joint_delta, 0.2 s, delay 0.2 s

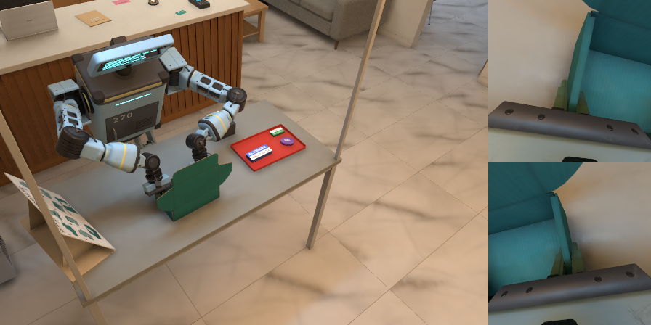R joints 128 17 -127 105 -115 55 -82, 530 -77 863, 42 1 -91, 3 -100 0, 9. L joints 100 39 -96 113 48 -77 83, 511 158 847, 43 2 -90, 4 -100 0, 9. Torso joints 430. Base. Camera 1580 -467 2178, -57 44 -70, 58 81 4

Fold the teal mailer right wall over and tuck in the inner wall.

R467500497501427509541499 L490496494494481509507499 T499 B500500500
